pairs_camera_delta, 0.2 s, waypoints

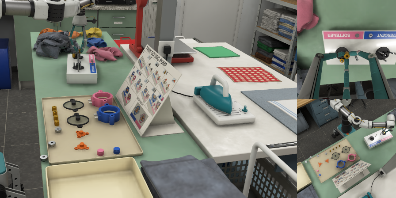R -395 -282 2157, -7 91 40, -34 36 -87, 15, tips 0 -13 199, 13 8 199, -11 7 200. Base. Camera 752, 7 -91 -40

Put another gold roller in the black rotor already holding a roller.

position x=-2 y=+3 z=+3 grip=-15 thumb thumb_x=+0 thumb_y=+4 thumb_z=-1 index index_x=-6 index_y=-2 index_z=-2 middle middle_x=+5 middle_y=-3 middle_z=-2 | base forward=+0 left=+0 turn_left=+0.0
